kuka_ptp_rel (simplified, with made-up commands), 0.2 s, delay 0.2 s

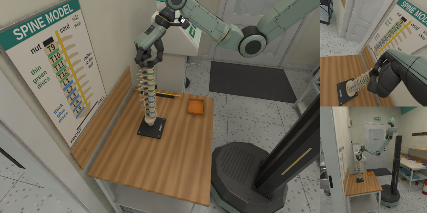R joints -29 31 91 21 -90 -29, 595 391 417, 0 1 -100, 43 90 1, 9, tips 22 36 129, 24 76 130, 8 53 79, -13 50 71. Torso joints 837. Base. Camera 164 888 825, 43 -56 -71, -80 -60 -1

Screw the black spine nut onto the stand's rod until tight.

PTP_REL {A1 -4.06, A2 -1.07, A3 1.88, A4 -12.92, A5 -0.34, A6 17.08}
GRIP(0.0)
